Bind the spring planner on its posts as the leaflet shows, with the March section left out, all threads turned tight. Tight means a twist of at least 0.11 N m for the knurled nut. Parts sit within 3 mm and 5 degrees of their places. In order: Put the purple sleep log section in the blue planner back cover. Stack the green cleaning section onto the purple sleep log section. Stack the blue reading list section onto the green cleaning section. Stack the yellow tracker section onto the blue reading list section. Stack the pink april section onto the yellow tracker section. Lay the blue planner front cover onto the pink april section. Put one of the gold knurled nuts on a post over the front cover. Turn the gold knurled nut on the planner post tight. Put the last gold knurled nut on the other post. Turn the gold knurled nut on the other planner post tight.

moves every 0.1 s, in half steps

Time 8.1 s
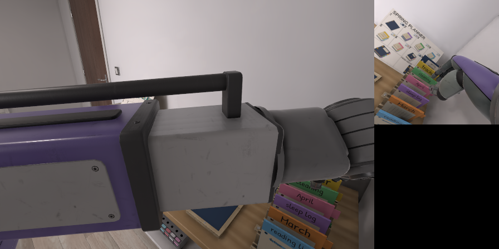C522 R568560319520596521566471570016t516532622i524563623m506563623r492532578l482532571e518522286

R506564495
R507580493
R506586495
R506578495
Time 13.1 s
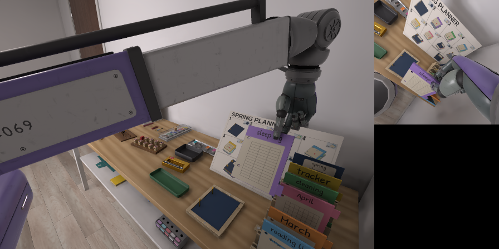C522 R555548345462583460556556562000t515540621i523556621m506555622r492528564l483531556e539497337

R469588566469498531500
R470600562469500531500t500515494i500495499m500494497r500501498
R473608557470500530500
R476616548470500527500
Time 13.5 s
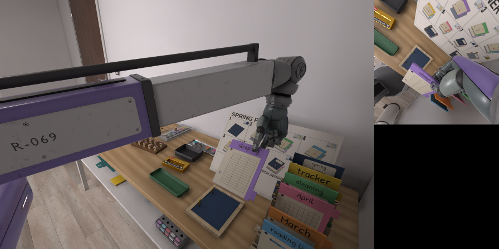C522 R549566357447563444541577548000t515540621i524555621m506555622r492528564l483531556e545515357

R480618540472498526500
R483618532476498524500
R489612524482500519500
R494594514490500509500
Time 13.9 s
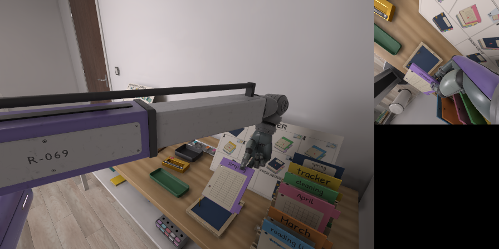C522 R546588364439544434528590534000t515540622i524555621m507555622r492529564l483531556e550539371

R497574506496500504500
R497546500
R499522499
R499506499
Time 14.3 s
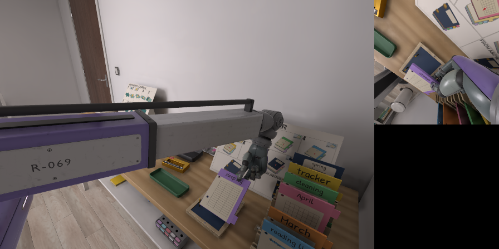C522 R545599365438541433526591532000t515540622i524555621m507555622r492529564l483531556e551550373

hold
hold
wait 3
R499498496
hold
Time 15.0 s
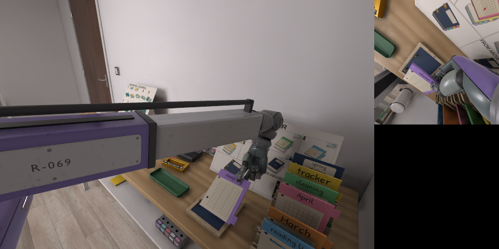C522 R545599365438541434526591532000t515540622i524555621m507555622r492529564l483531556e551550373

hold
R500496497
hold
hold
R483500505499504499500
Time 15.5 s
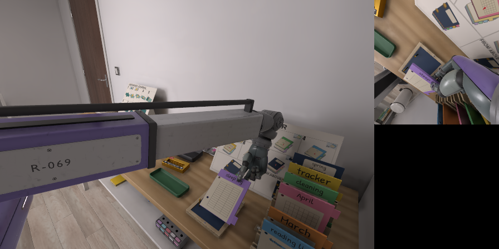C522 R545599364438541434526591532000t515540622i524555621m507555622r492529564l483531556e551550373

R470502511496508496500
R464508514496508496500
R471514510496506496500
R483516505
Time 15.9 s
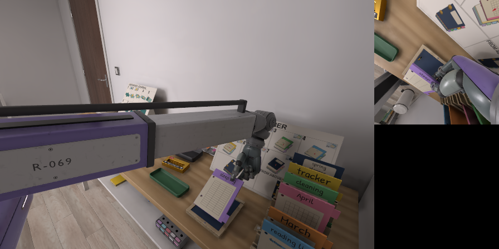C522 R540601367436542435530591529000t515540622i524555621m507555622r492529564l483531556e545551375

R494512500t501516493i499497499m499495498
R500512500
R504514502
R507524507
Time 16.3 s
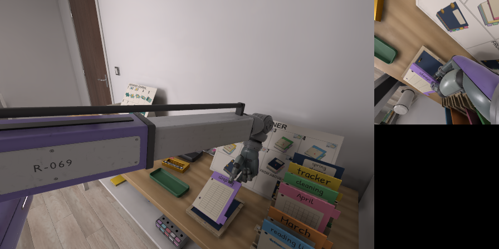C522 R540604368436541435530591528000t515540621i524556621m506555622r492529564l483531556e545554376

R511534509
R509534510
R507528505501502499500
R503522503
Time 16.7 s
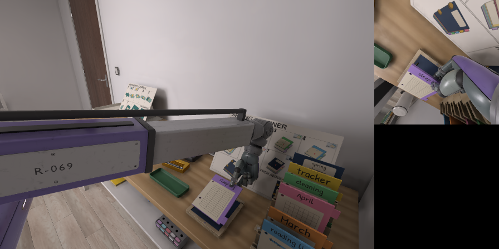C522 R541610370436541436530591528000t514541621i524556621m506556623r492529564l483531556e547559378

R504522502
Rt501514493m499492496
R501506499
R499498499
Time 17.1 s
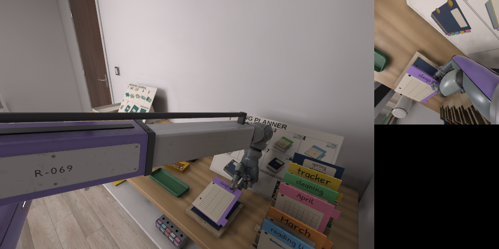C522 R542613370435542436531591529001t514541621i524556621m505557623r492529564l483531556e548562378

hold
hold
hold
R500506500500498500500
R500514500501498499500
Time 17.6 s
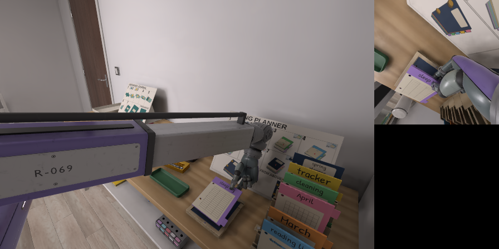C522 R542613370436542436531591529001t514541621i524556621m505557623r492529564l483531556e548562378

R500518500506498492500
R499516499512500484500
R497514497515500478500t503514494i499496499m500491496
R496514496515500478500t503510496i499497499m500493497r500500499
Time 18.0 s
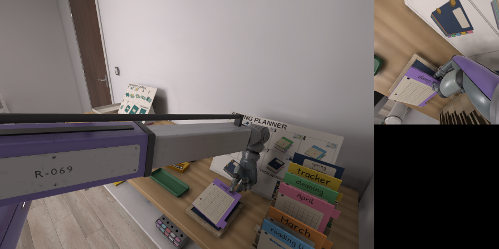C522 R542617371440551438537586534001t513541621i524556621m505558623r492529564l483531556e544563376

R499508496511500485500t501503499i500499500m500497499r500500499
Rt499500500i500499500m500501500r499500500l499500500
R500498497t499499500i500499500r499500500l499500500
Ri499500500m500501500r500500499l501500500
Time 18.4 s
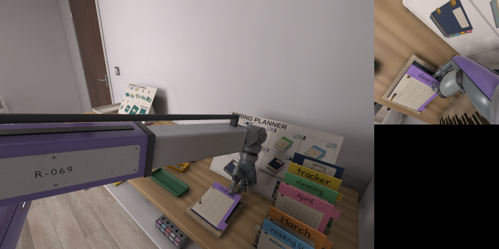C522 R542619370443557441543582538005t513539621i524558622m506559623r491528564l482531556e540562373

Rt500499500m500501500r501500500l501500500
Rt500498500i500502501m499503500
Rt500497499
hold
Rt500499500
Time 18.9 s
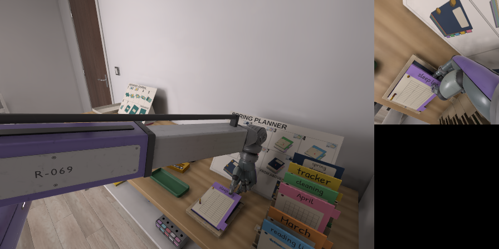C522 R542619370443557441543582538010t513536621i524561623m505562623r493528564l483531556e540562373

hold
R499496499
Rm500501500
R506496500503500497500
R513496502507500496500
R521492505511498498500
R525486507516498499500t501498500i500501500m501500499r499501506l500500502
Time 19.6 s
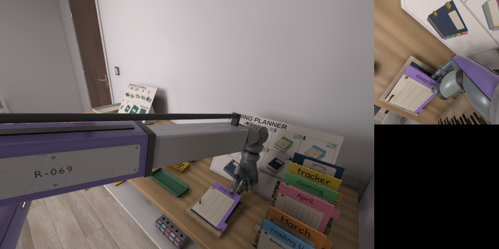C522 R544618371444560443544580541010t513536621i524561623m505563623r493528564l483531556e542561372

R517474506511498498500l500500507
R501462504509496495500t502498501r499502511l500500511
R478464496506496495500m501500500l499501509
R460478488506496495500t501499501r500502506l500500503
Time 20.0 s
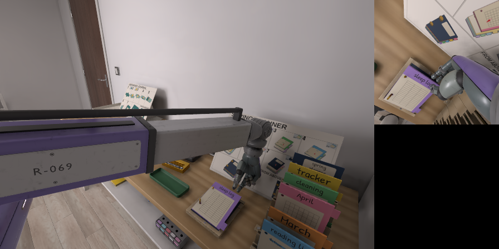C522 R545613372447565445545576547013t515534622i524562623m506562623r492530574l482531565e541555371

R455502487506496495500r500501503l500501502
R461522490l500501505
R475532493503498497500l500501505
R486532497
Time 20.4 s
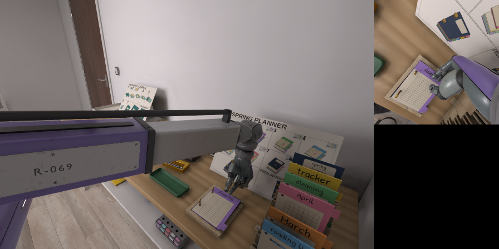C522 R538616371450568446546574550014t515533622i524562623m506563623r492531578l482532569e533557368

R493522498
R496512496
R495504494
R496500493
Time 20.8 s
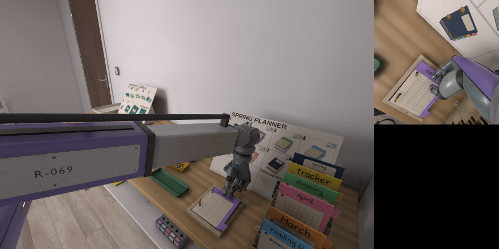C522 R537619370450568446546573550013t515533622i524561623m506562623r492531578l482532570e531560367

hold
Ri500502500
R497498497
hold
Ri500503501
R502494496
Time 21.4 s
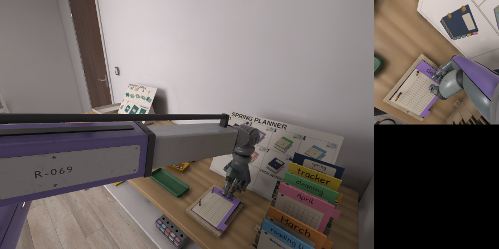C522 R537619370450568446546573550013t515533622i523561623m506562623r492531578l482532570e531560367

R506482497499502501500
R516466497497504503500t500499500i500503500m500501500
R526452496496504504500i500501500
R527438494i500499500
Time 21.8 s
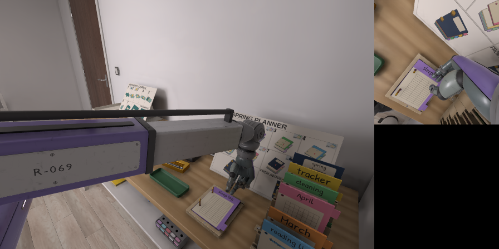C522 R540613369448566446546575548016t515532622i523564623m506563623r492531578l482532570e534556367

R517426495
R507408493503500497500
R506392489506500495500
R511382482512500489500
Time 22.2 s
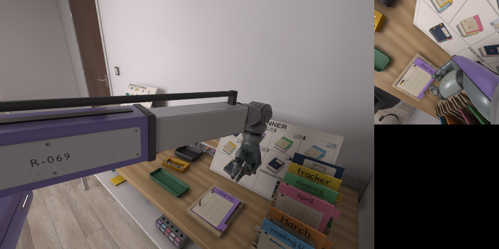C522 R543595368449569448548573550015t515532622i524563623m506563623r492531578l482532570e536542365

R518380475518500484500
R524380464524500478500
R533384456525500474500
R539394448528500472500
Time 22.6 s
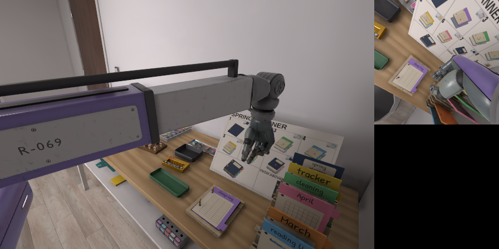C522 R548574363461582459557557559015t515532622i524563623m506563623r492531578l482532570e533521354

R548410443531500472500
R553424436531500472500
R557438432530500470500
R559452431530500470500
